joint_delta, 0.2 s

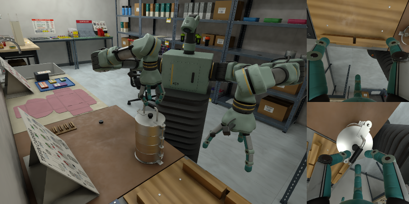R joints 100 25 -71 106 -122 137 62, 416 -82 1154, -7 3 -100, -88 46 8, 39, tips 0 -28 146, 24 14 147, -23 14 146. L joints 112 36 -106 77 -109 111 -82, 573 257 1109, 0 0 -100, 9 -100 0, 142, tips 0 81 147, 70 -40 146, -70 -41 146. Torso joints 400. Base. Camera 1106 162 1499, -85 -29 -43, -34 94 4

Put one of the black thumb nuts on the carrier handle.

R519570513551523518419502t500499500i501500500m498501500 L500500500501500500501499t500500500i500500500m500500500 B500500500
